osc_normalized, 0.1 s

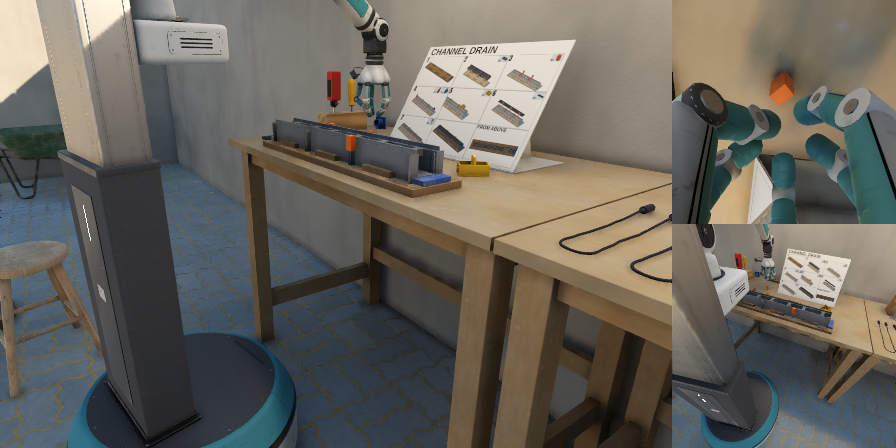R 756 -7 949, 0 0 -100, 56 -83 0, 28, tips 0 -17 140, 23 -7 147, 14 20 146, -14 19 146, -23 -8 147. Base. Camera -384 -1039 1100, 64 69 -34, 73 -68 -1

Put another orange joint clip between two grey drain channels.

[0.000, 0.000, 0.000, 0.000, 0.000, 0.000, 0.59, 0.000, -0.018, 0.013, 0.000, 0.000, 0.000, 0.000, 0.000, 0.000, 0.000, 0.000, 0.000, 0.000, 0.000, 0.000, 0.000, 0.000, 0.000]
